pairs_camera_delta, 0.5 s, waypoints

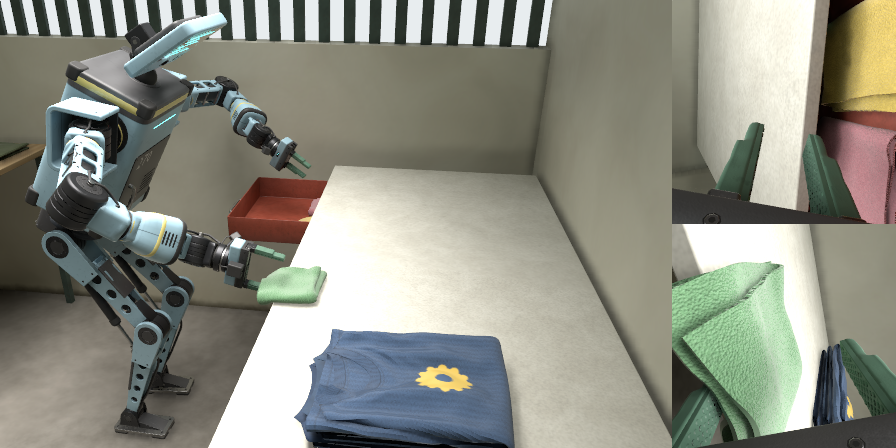R -147 123 1424, 96 27 -3, 24 -87 -43, 86. L -111 -191 2048, 80 60 -10, -45 70 55, 32. Base. Camera 1540, 0 -91 -41

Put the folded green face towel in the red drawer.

R: position x=-4 y=+15 z=+8 grip=-77
